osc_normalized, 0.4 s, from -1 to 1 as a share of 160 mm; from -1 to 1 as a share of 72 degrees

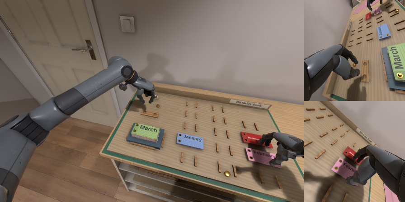R 376 -451 68, -1 1 -100, 97 -23 -1, 65, tips 16 6 124, 27 87 125, 6 87 124, -13 41 66. L 602 43 122, 0 0 -100, -28 96 0, 7, tips 17 -29 123, 25 -63 125, 6 -44 75, -13 -40 67. Base. Camera 133 2 558, 73 2 -68, 3 -100 0

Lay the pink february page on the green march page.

[0.001, -0.012, -0.037, 0.000, 0.000, 0.000, -0.35, 0.000, 0.000, 0.000, 0.000, 0.000, 0.000, 0.000, 0.000, 0.000, 0.000, 0.000, 0.000, 0.000, 0.000, 0.000, 0.000, 0.000, 0.000, 0.84, 0.000, 0.000, 0.000, 0.000, 0.000, 0.000, 0.000, 0.000, 0.000, 0.000, 0.000, 0.000, 0.000, 0.000, 0.000]
